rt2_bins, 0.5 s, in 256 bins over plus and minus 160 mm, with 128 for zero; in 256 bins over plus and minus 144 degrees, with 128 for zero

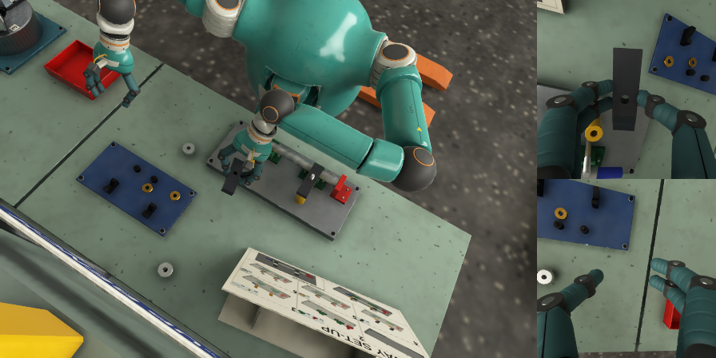R 399 -397 1038, 33 -17 -93, 1 -98 18, 55, tips 0 -37 145, 12 36 147, -12 35 147. L 452 -41 983, 32 -25 -91, 5 -96 28, 23, tips 0 19 144, 12 -21 146, -12 -21 146. Camera 803 106 1766, -43 -7 -90, -36 93 9

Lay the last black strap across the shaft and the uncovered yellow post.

0 128 128 128 128 128 128 142 128 128 128 128 128 128 128 128 128 58 154 140 141 137 119 238 128 128 128 128 128 128 128 128 128
